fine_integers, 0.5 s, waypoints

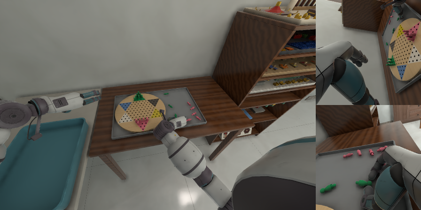R 589 -380 6, 67 -28 -69, -39 -92 0, 8, tips 25 38 133, 26 79 135, 8 54 93. L 730 113 266, 72 -24 -66, 12 97 -22, 119, tips 21 14 152, 30 -130 154, 6 -130 154. Base. Camera 186 -35 685, 62 -30 -72, -44 -90 0
58865,-38024,605,26973,-5391,11583,821,2519,3786,13300,2624,7883,13524,834,5411,9275,72978,11296,26600,314,23072,-3156,11900,2140,1363,15190,2991,-12968,15357,579,-13020,15446,0,0,0

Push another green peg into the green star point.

58914,-38150,305,26955,-5417,11585,0,2455,4297,13301,2763,6926,13535,846,5484,9332,73076,11223,26627,220,23079,-3123,11900,2139,1349,15195,2994,-12957,15361,579,-13008,15449,39,-2,2
